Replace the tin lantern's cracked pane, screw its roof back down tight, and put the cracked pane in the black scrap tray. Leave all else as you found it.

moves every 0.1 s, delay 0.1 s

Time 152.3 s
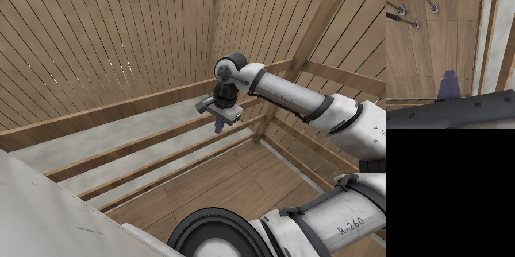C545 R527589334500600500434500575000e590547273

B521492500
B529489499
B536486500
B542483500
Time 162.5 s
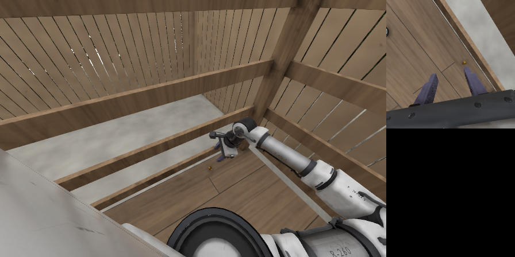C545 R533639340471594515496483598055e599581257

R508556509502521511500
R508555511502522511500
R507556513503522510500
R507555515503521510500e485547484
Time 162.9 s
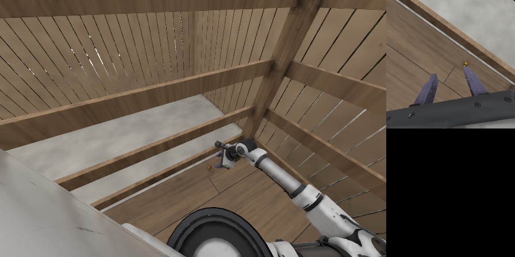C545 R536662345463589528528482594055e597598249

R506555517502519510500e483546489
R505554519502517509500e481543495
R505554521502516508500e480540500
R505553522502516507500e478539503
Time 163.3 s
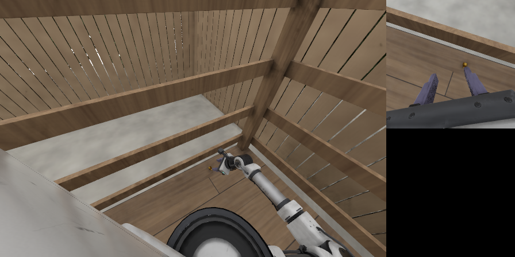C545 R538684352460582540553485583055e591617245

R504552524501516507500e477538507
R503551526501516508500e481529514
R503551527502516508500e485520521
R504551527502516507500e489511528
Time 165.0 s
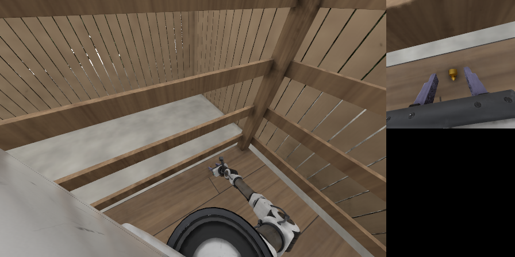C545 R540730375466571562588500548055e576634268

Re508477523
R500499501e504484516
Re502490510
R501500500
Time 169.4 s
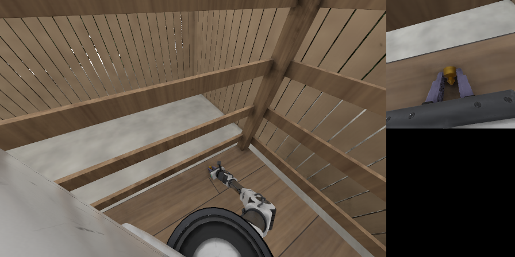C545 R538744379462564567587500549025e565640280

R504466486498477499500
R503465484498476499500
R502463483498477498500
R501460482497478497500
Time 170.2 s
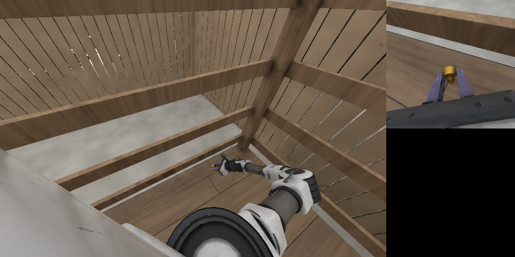C545 R539712364441573533545497589025e585602290

R494447477497481490500e504435507
R495447477496481491500e501441502
R495448478496481491500e500445496
R495447479497481490500e498448494
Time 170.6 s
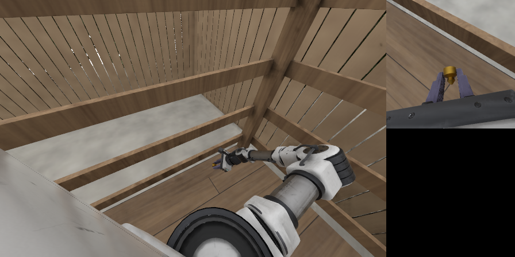C545 R537694356445581517524496597025e587575293

R495447480497481490500e498453490
R495446481497482490500e498458487
R495446483498484491500e500464481
R495445484500487492500e502469476
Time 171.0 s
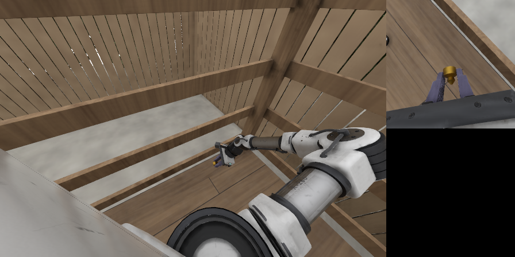C545 R536671347456590499496498600025e586556289

R495445486501490493500e504474471
R495445488501492493500e506480469
R495446489502492493500e507488469
R495444490502492493500e507493472
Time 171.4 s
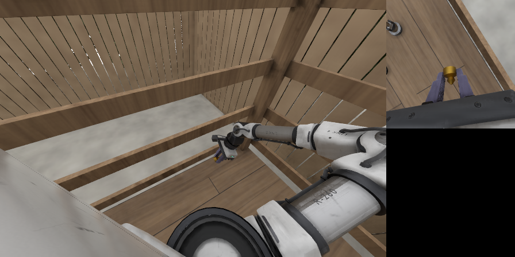C545 R534649341466594495482498598025e587544278

R494444491502492493500e507498475
R494445492502492493500e508504479
R494445492502492493500e508509484
R494444492502492493500e508513489
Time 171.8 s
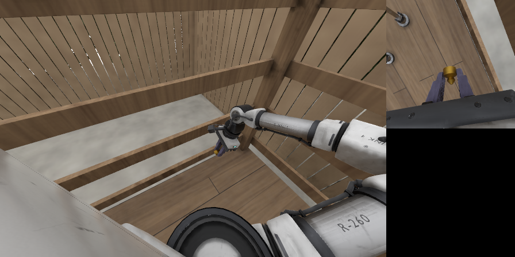C545 R532626337477597496471497596025e590543268

R494444492502492493500e507516496
R494444492502492493500e503508501
R494444492502492493500e499500505
R494444492502492493500e496493506
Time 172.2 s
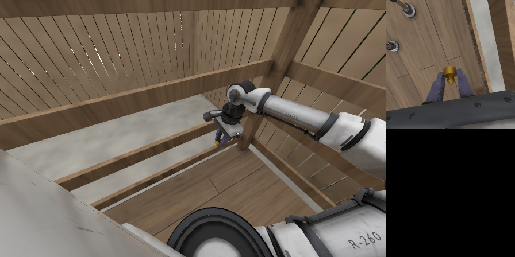C545 R530604334488599498460497592025e592547264

R494445492502492494500
R494448492501492494500
R495457494501494495500
R496470496501495496500
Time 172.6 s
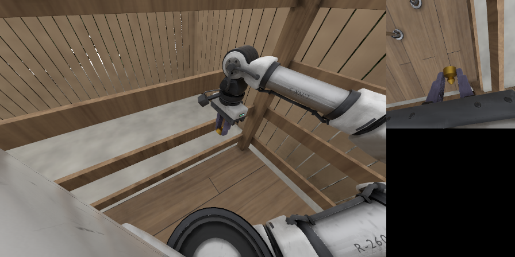C545 R528585331496600500452499588025e590541266

R498484498
hold
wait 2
R500499500
R500497500e500496500
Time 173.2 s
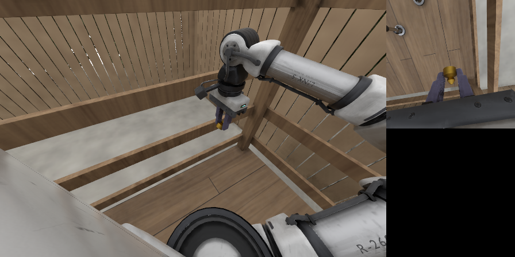C545 R527577330500600500448500585025e588537266

R500493500e500493500
R500490500e500489500
R500487500e500487500
R500483500e500482500
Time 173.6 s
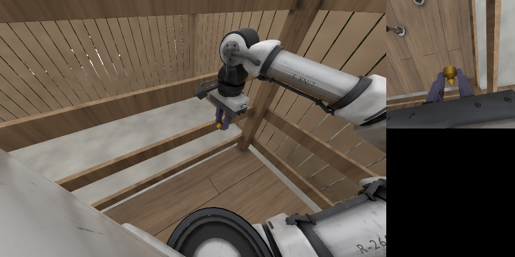C545 R527577330500600500448500585025e588537266

R500480500e500479500
R500477500e500477500
R500474500e499476500
R500472500e499476500
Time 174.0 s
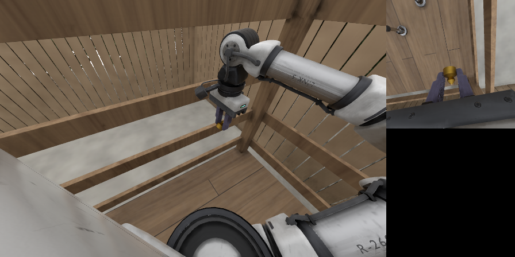C545 R528577330500600500448500585025e588537266

R500474500e499476500
R500475500e500477500
R500477500e500477500
R500478500e500478500
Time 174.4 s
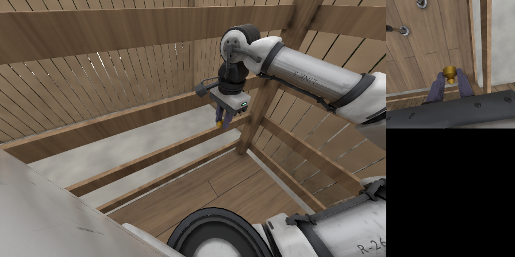C545 R528575330500600500448500585025e587536266

R500480500e500479500
R500479500e500479500
R500479500e500478500
R500477500e500477500
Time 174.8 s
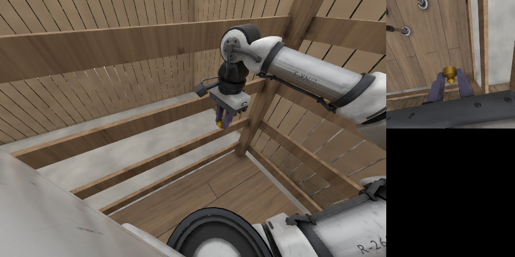C545 R528575330500600500448500585025e587536266

R500478500e500478500
R500478500e500479500
R500479500e500479500
R500479500e500478500
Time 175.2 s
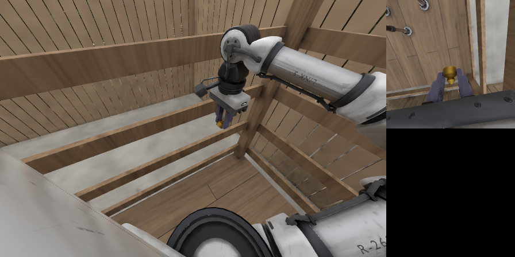C545 R528575330500600500448500585025e587535266

R500477500e500477500
R500477500e500477500
R500477500e500478500
R500479500e500479500
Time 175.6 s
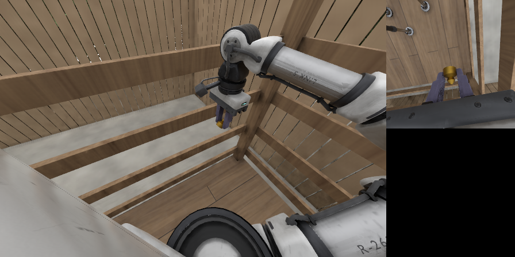C545 R528575330500600500448500585025e587536266

R500479500e500479500
R500479500e500478500
R500478500e500478500
R500479500e500479500
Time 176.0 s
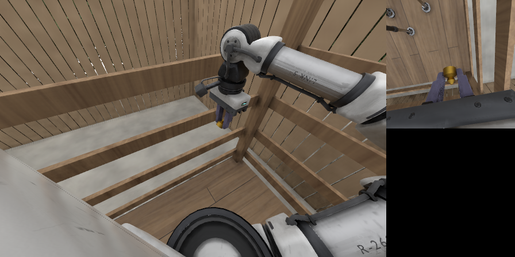C545 R527575330500600500448500585025e587536266

R500479500e500479500
R500478500e500478500
R500478500e500478500
R500479500e500479500
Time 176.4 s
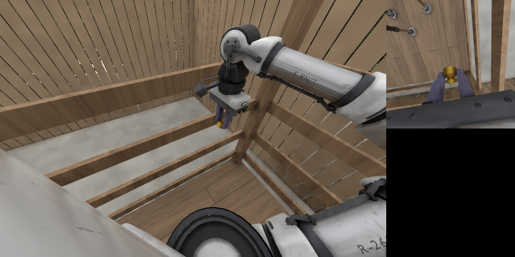C545 R527575330500600500448500585025e587536266

R500478500e500479500
R500479500e500479500
R500478500e500479500
R500479500e500479500
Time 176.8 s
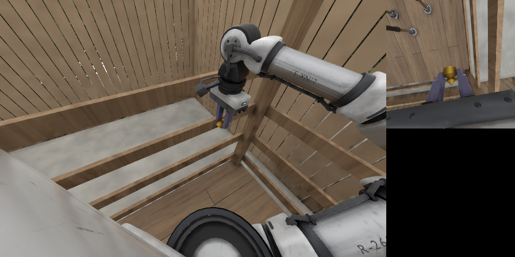C545 R528575330500600500448500585025e587536266

R500478500e500479500
R500479500e500479500
R500479500e500479500
R500479500e500479500
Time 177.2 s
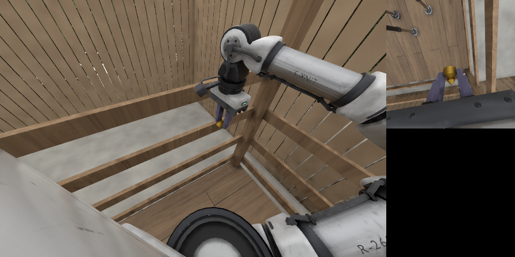C545 R528575330500600500448500585025e587536266

R500480500e500479500
R500480500e500479500
R500479500e500479500
R500479500e500479500
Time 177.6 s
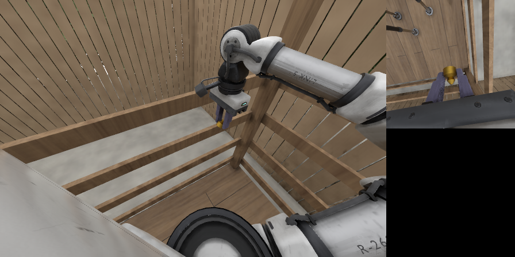C545 R528575330500600500448500585025e587536266

R500481500e501480500
R500484500e501480500
R500488500e501485500
R500491500e500490500
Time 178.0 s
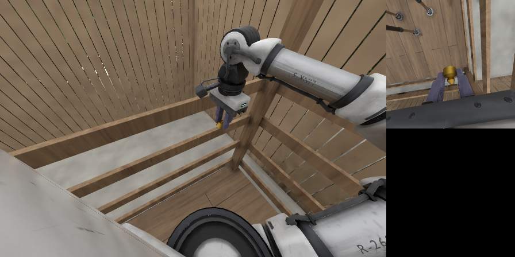C545 R527576330500600500448500585025e588537266

R500495500e500495500
hold
hold
hold
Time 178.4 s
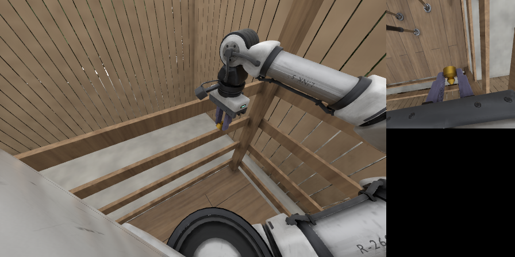C545 R528577330500600500448500585025e588537266

B498501502
B493502510
B485504522
B477507535
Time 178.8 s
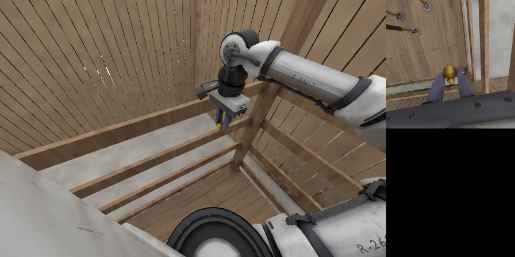C546 R527577330500600500448500585025e588537265

B469509547
B462511558
B456511567
B451512573
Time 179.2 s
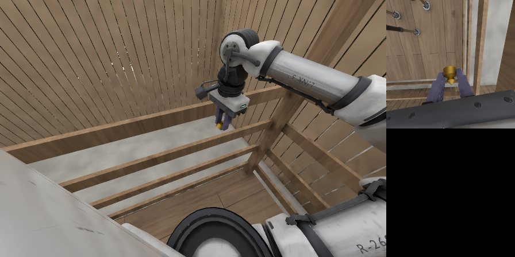C546 R527577330500600500448500585025e591537265

B448513578
B446514580
B446513581
B448513579
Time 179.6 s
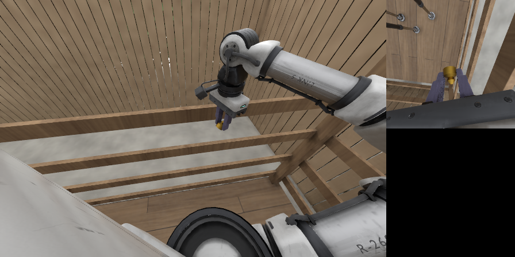C546 R528577330500600500448500585025e592537265

B451512575
B455512568
B460510560
B467509550
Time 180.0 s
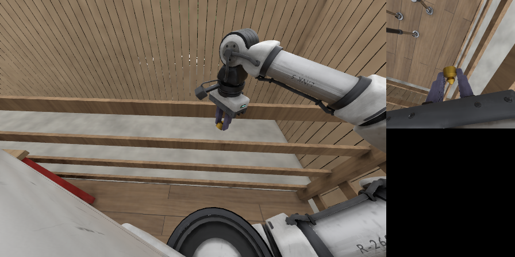C545 R528577330500600500448500585025e591537265

B475507539
B483505526
B491503514
B498502507
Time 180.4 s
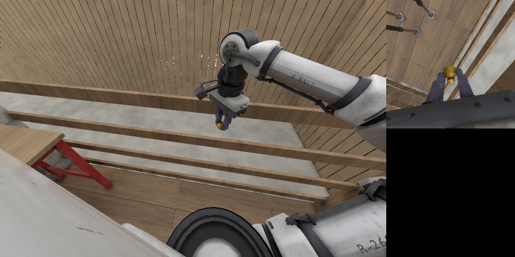C545 R528577330500600500448500585025e588537266

B503503509
B506506519
B508510530
B510514539
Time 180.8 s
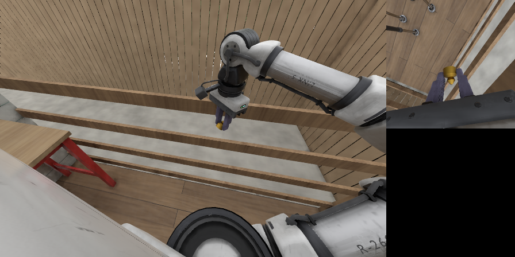C545 R527577330500600500448499585025e589537264

B512516547
B513519555
R500500500 B515521563
B517524569
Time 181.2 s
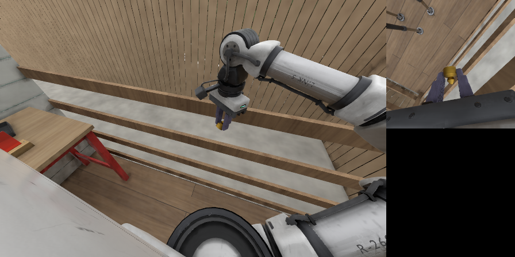C545 R527577330500600500448500585025e590537263

B518525575
B519527579
B520528583
B521529585
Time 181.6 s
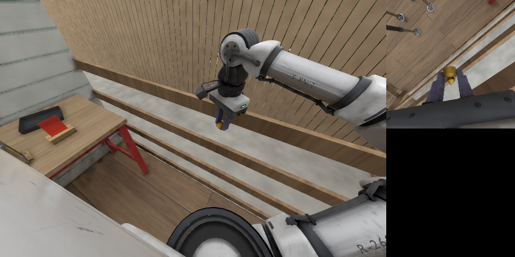C545 R528577330500600500448500585025e590537261

B521530586
B520530585
B520529584
B520528582
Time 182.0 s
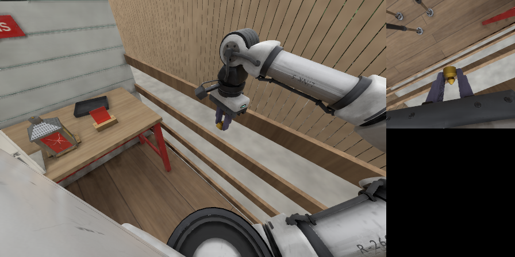C546 R528577330500600500448500585025e591537261

B519527579
B518525574
B517523568
B515521562
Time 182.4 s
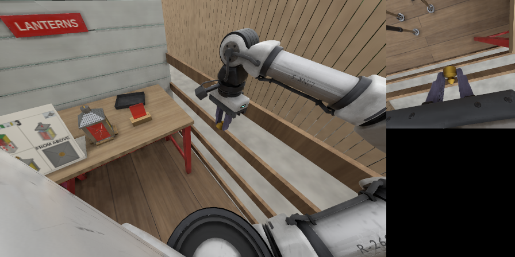C546 R528577330500600500448500585025e590537262

B514519555
B512516547
B510512537
B507509528
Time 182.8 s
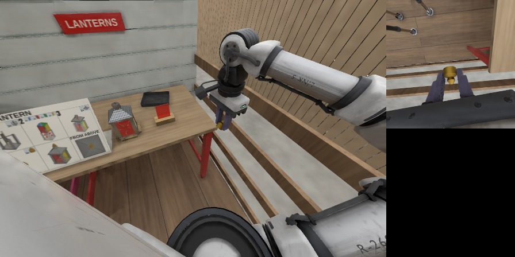C546 R528577330500600500448500585025e589537264

B505506519
B502503510
B503500507
B507498513
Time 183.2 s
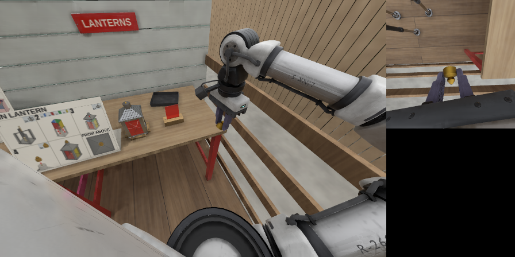C546 R528577330500600500448500585025e588537266

B514497526
B521496539
B527494551
B532493560
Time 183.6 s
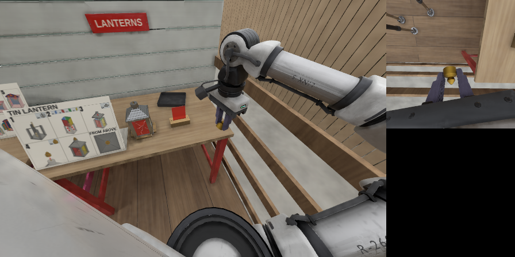C545 R528577330500600500448500585025e588537266

B535493568
B539493574
B541493579
B543492581
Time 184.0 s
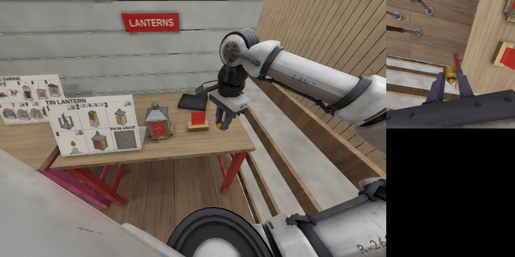C545 R528577330500600500448500585025e589537261

B542492581
B541492579
B539493575
B536493569
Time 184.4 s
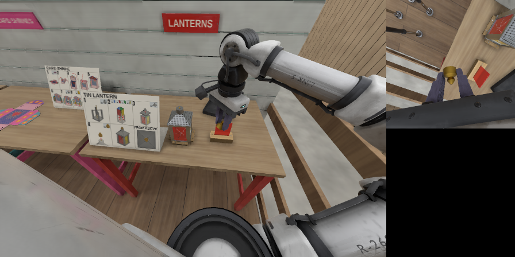C546 R528577330500600500448500585025e588537266

B532494562
B527494552
B522495541
B515496529
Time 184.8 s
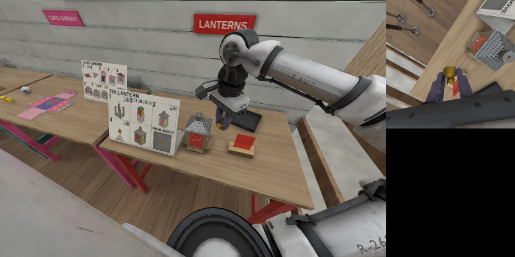C546 R528577330500600500448500585025e588537263

B509498517
hold
hold
hold
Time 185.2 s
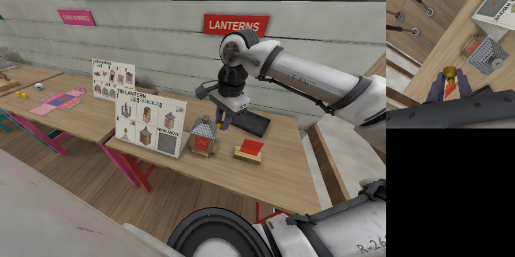C546 R528577330500600500448500585025e588537266

R502509498501503497500
R503519497501506493500e502505503
R505533495503510489500e502508506
R507542493504513485500e500505508
